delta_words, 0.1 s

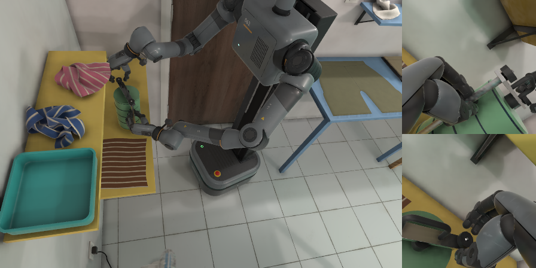R -250 791 799, -5 100 0, -98 -5 -19, 34, tips 17 21 124, 26 72 125, 6 72 125, -13 40 67. L -181 879 688, -47 -1 88, 88 0 47, 0, tips 17 -41 123, 24 -53 124, 6 -51 123, -13 -55 120. Base. Camera 1026, 11 82 56, 99 -14 0

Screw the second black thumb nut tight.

R right 1 up 1 ccw 9 close 1t500499500i500500500m500499500r500500499 L right 1 up 1 near 1 tipaway 0t504477490i498518491m500498501r500504498 B500500500
